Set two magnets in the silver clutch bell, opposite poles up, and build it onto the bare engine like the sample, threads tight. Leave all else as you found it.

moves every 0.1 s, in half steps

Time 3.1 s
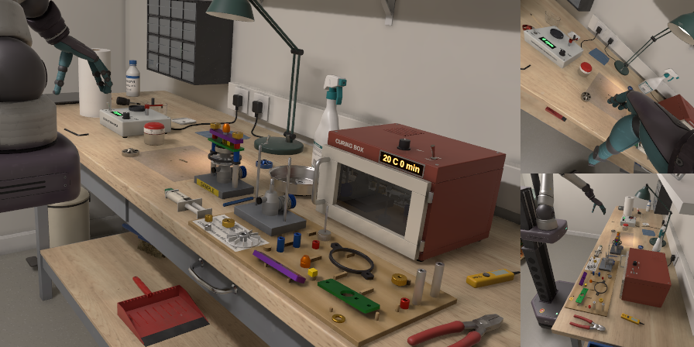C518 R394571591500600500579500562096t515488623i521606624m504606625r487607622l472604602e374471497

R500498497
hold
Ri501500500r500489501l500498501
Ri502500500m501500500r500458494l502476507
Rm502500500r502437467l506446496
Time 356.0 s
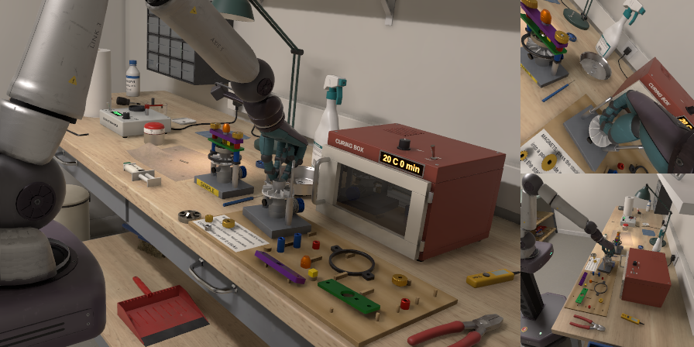C518 R515594513500600500562500579000t522547620i523554625m506562625r490542556l478542551e452490437

Rm500486494r500502499
Rt497513494i497487495m499485494
hold
Rt497514493i497485494
Rm499484493
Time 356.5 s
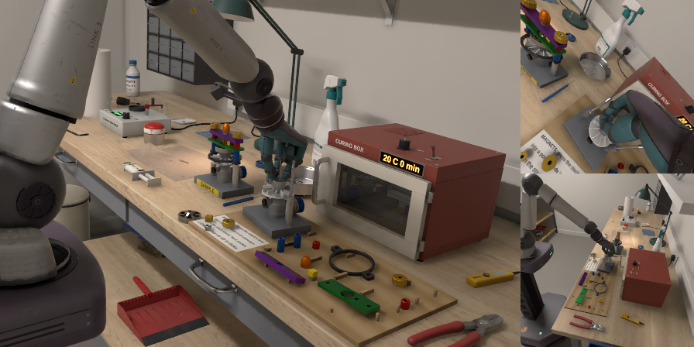C518 R515594513500600501562499578000t521547620i525555626m506562626r490543556l478542551e451490437

Rt497511495i497487495m499486494r500499501
Rt495497500i498498498m500495497r500498503l501499503
Rt494482504i499511500m500505499r500499505l501498507
Rt494476504i500515500m500508500r500499506l500498505
Rt493474504i500513500m500508500r500499503
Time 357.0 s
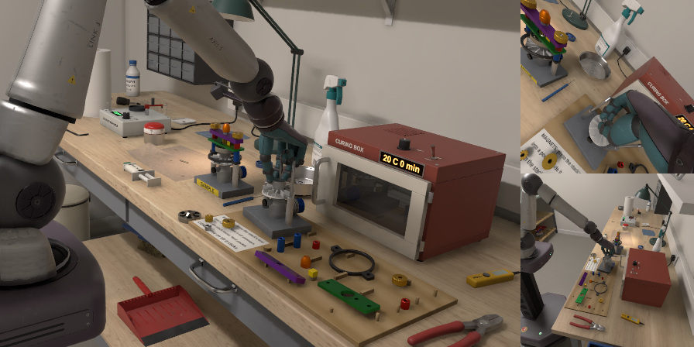C518 R515594512500600500563500578017t519534623i524564625m506567625r490542561l479540557e451490436

Rt494483501m500506500r500500502l500500502
Rt498496500m500502500r500500502
Rt500502500m500499500
R503500494500492500500r500500502l500500501
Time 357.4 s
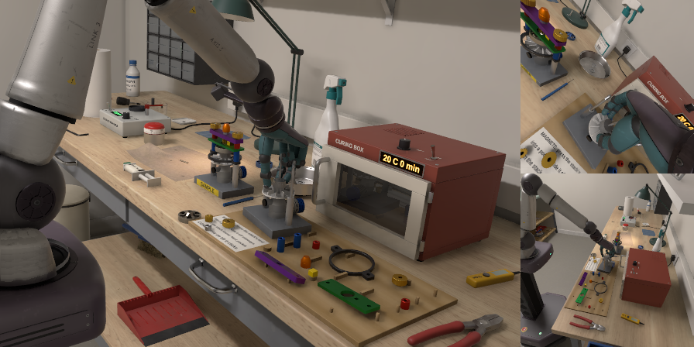C518 R515595512500600500563500578036t514521624i524570625m506572625r490541564l478540558e451490437

R508500488500478500500t501502500
R511500486500462500500r500499501
R509498487500446500500r500499501l501499501
R504498493500438500500
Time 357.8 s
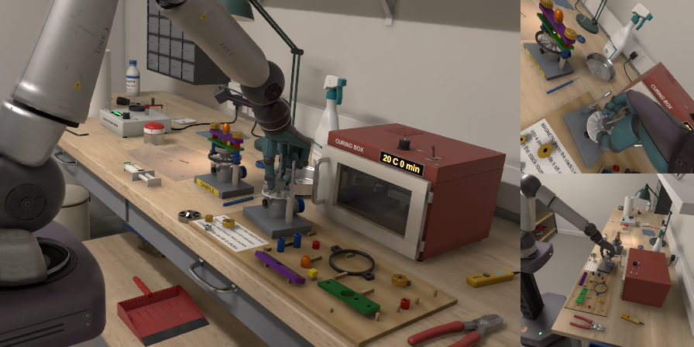C518 R516595510500600499548501587033t515522624i524570625m506571625r490540565l478539559e458491432

R503494497503440500500
R500496497503454500500t500505500i500496500m500495500
R500496497503472500500
Rt500504500i500496500m500495500
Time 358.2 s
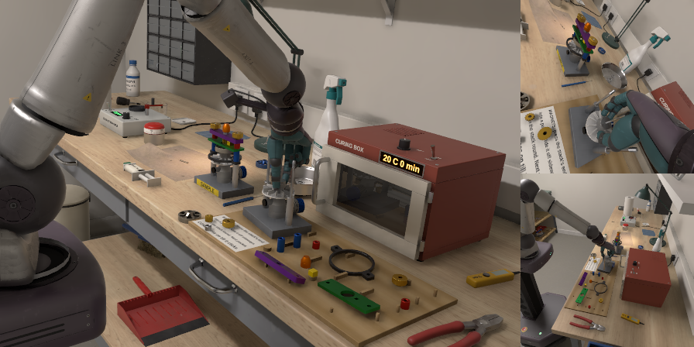C518 R517595510500600500523500597026t515526624i524567625m506567625r490540566l479539560e467494425

R499498499t500504500i500496500m500495500
Rt500504500i500496500m500499500
Rt500504500i500496500
Rt500499500
Rt501509498i499496499m500493498r500500499l500501499
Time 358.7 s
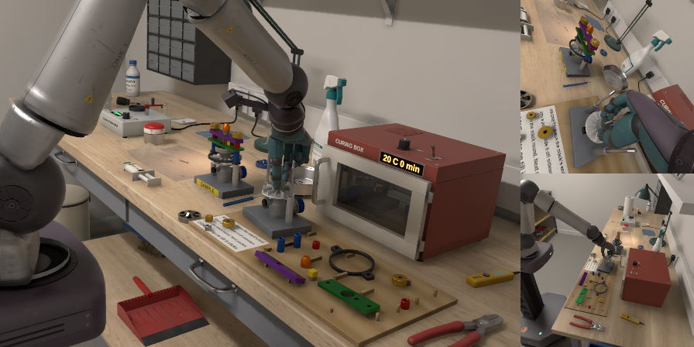C518 R517594510500600500521500598021t515529625i524563626m506566626r490540566l479539560e468494425

Rt502519494i498491497m499488496r500500497l500500497
Rt502520494l501500497
R500498497500506500500t502520493i498490497m499489496r500500497l501500497
R500498497500516500500r500500497l501501497
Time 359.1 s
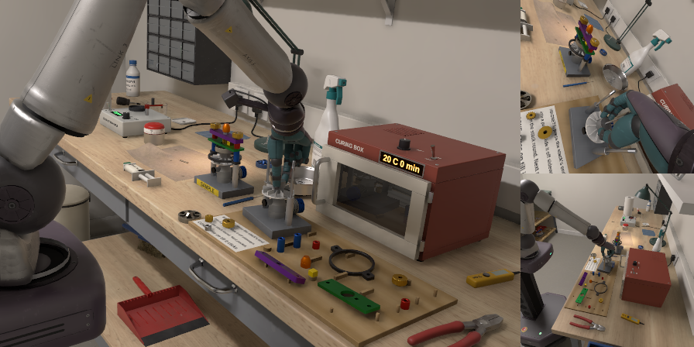C518 R517595510500600500522500597017t515531624i524562625m505563625r490540562l479539556e468494425

R500498497500528500500t501521493r500500497
R499498499500540500500i498489497r500500497l500500498
R499498499500550500500m500489495r500500497l500500498
R499498499500556500500t504523492i498489496m500488495l500500498
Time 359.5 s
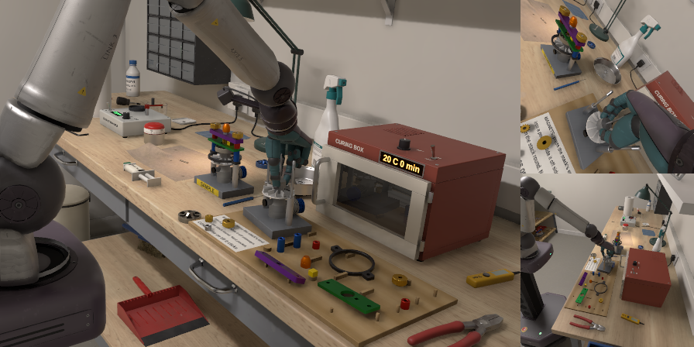C518 R517595510499600500543500590017t512531624i523561625m505564626r491540558l479540553e462492429

R500498497500554500500t506526490i498488495m500486494r500501498l500501498
R500498497500546500500t508527489m500485493
R500496497501536499500r499501499l500501499
Rt511527489r499501499l500501499
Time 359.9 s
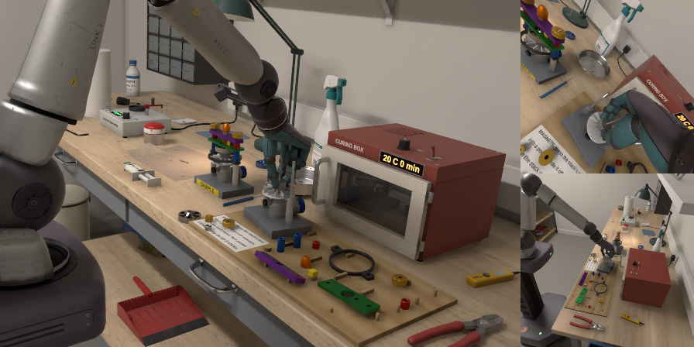C518 R516595510500600500563500578016t509532623i524560624m507564626r490541557l479541552e453490435

hold
hold
Rt513527490m499483493r500502499
hold
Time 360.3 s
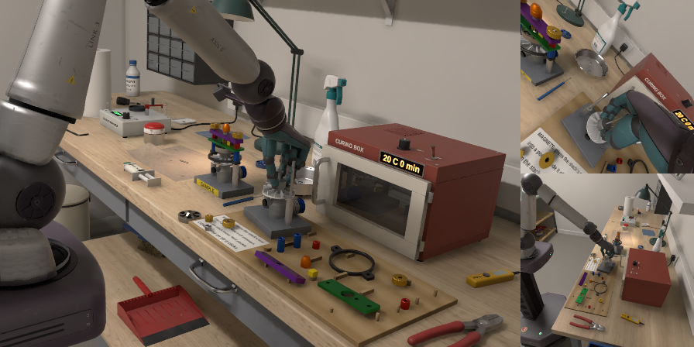C518 R516595510500600501565500576016t510532623i524560625m507564626r490542556l478541551e451490436

R501498496
hold
hold
Rt507514496i499494498m499491497
Rt499500500i500499500m500499500
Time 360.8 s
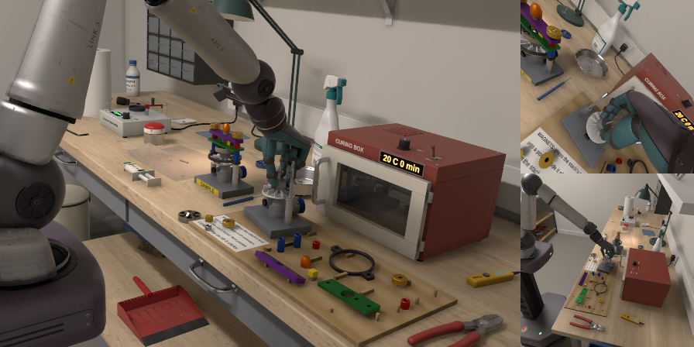C518 R517595510500600501565499576017t511531624i524561625m507565626r490543556l478542551e451490436

Rt500498500i500502500m500502500
Rt500496500i500504500m500504500
Rt502492500i500508500m500508499r500499502l500499501
Rt503493500i499509500m500505499r500496503l501497503
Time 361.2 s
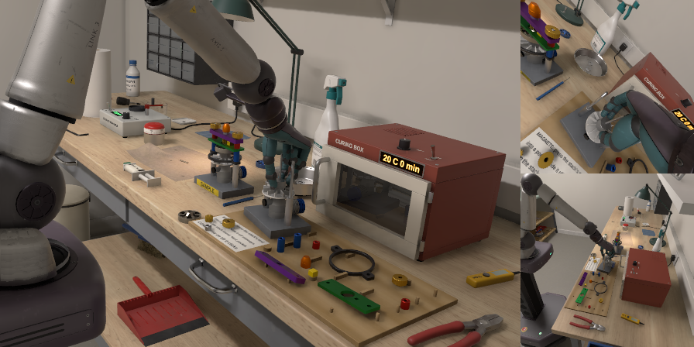C518 R517595510500600501565500576030t511524624i524568625m507571625r490542557l478541551e451490437

Rt503496500i499506500r500499505l501498505
Rt503500500i499502500m500499500r500499504
R500498497500492500500i500499500r500501505l500500502
R500498494500478500500l500500502
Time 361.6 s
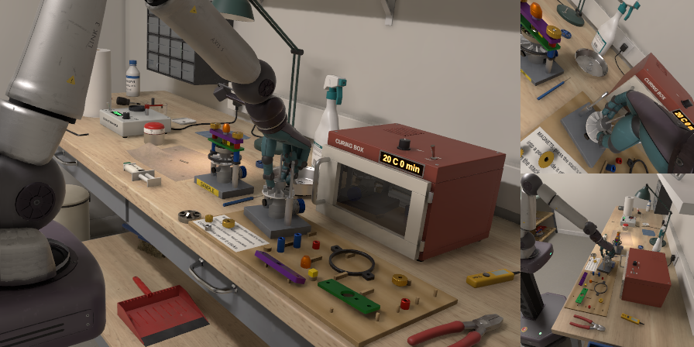C518 R517595510500600500564500577033t515523624i524571625m507571625r490541563l479539556e451490436

R501498493500460500500r500500503
R503498494500444500500r500500502l500500502
R501498496500436500500
R501496499500440500500r500499501l501500502
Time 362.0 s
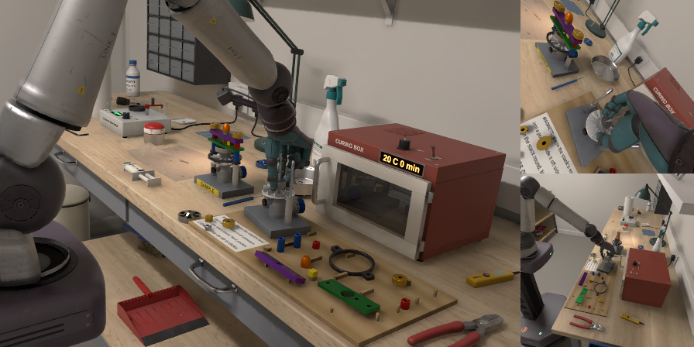C518 R517595510500600499539501592033t515523624i524570625m507571625r490541565l478539558e461492429

R501496499503452500500t500504500i500497500m500495500r500499501
hold
Ri500496500m500495500
Rt500503500i500497500m500495500
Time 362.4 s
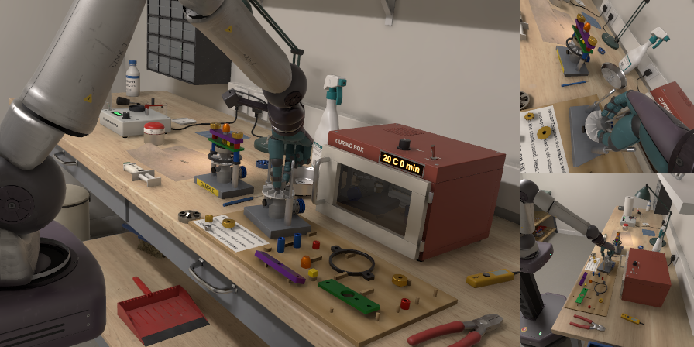C518 R517595510500600500524500597025t515527624i524567625m507566626r490540566l479539559e468494425

R497498497500498500500t500503501i500496501m499500500
Rt500503500i500496500
R498498496t500504500i500501500
Rt500505500i500501500
Rt501504499i499495499m500497499
Rt501513496i499489497m500492497r500501498l500500498
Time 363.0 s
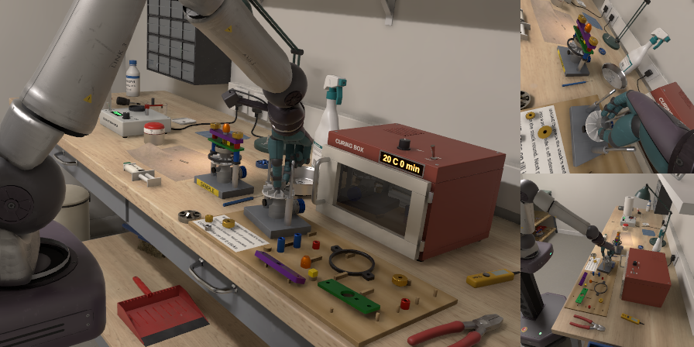C518 R517594510500600500523500597020t515531624i524566626m506566625r490540566l479539559e468494425

Rt502518493i498486496m500489496r500500497l500500497
Rr500500497
R500498497500506500500t501518494r500500497l501501497
R500498497500516500500r500500497
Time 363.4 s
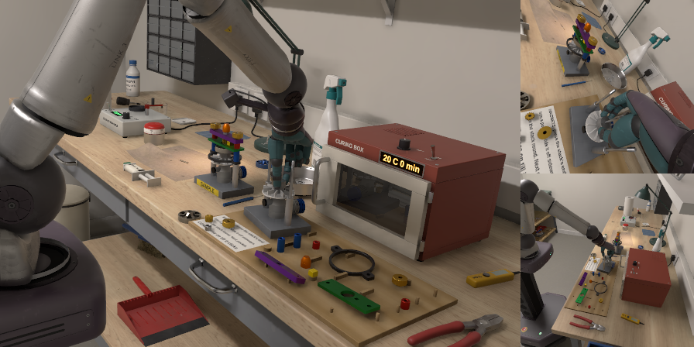C518 R517595510500600500525500597018t516532624i524564625m506564625r490540562l479540555e468494425

R500498497500530500500r500500497l501501498
R500498497500542500500r500500497l500500498
R500498497500550500500
R500498497500554500500t503518494r500501497l500500498
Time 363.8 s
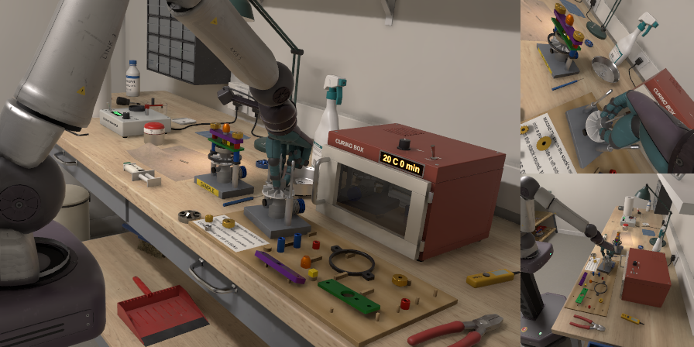C518 R517595510499600500545500589017t512532624i524563625m506564625r491540559l479540553e462492429

R500498497500552500500t505519493l500501498
R500498497501546499500t506522492i498488496m500489496
R501496496501536499500t508525491i497486496m499487495r499501499l500501499
Rt509526490i497486495l500501499
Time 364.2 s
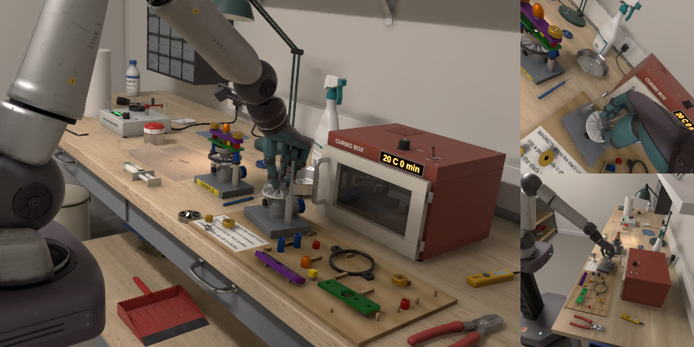C518 R517595510500600500565500576016t510533623i525562625m506565625r490541557l479541551e453490436

Rt511526490r499501499
Rm500486494r500502499
hold
R501498496
Rt512526489
hold
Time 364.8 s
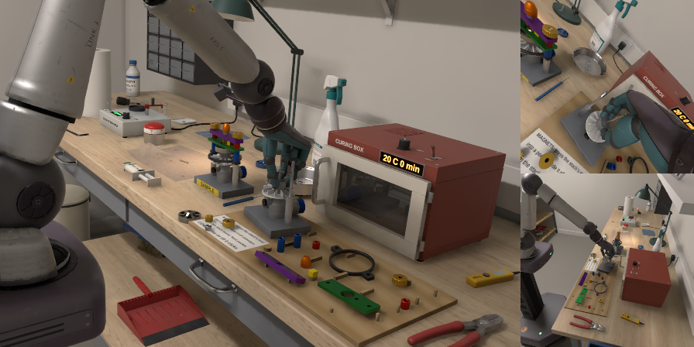C518 R517595510500600501567500574016t511533623i525562625m506565625r490543556l478542551e451490437

hold
Rt507513496i498493498m500493498
Rt499500500i500499500m500499500
Rt500498500i500502500m500502500
Rt500496500i500504500m500504500
Rt502492500i499507499m500508499r500499502l500499501
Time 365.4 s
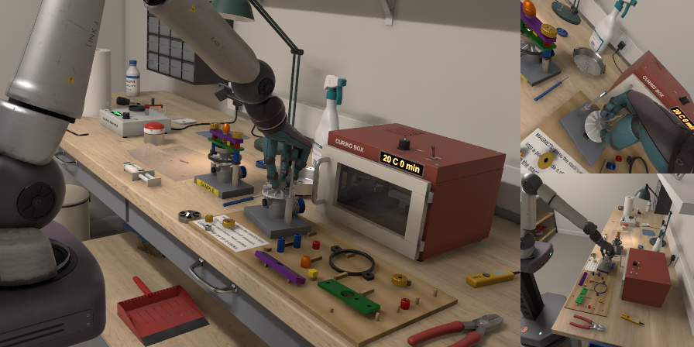C518 R517595510500600501567500574023t510529624i525566626m506568625r490543556l478542551e451490437

Rt503492501i499507500m500505500r500496504l500498505
Rt503495501i499504500m500501500r500499505l500499504
Rt503499500i499501500r500499503l501498504
R499498499500492500500t502500500m500499500r500501504l501499504
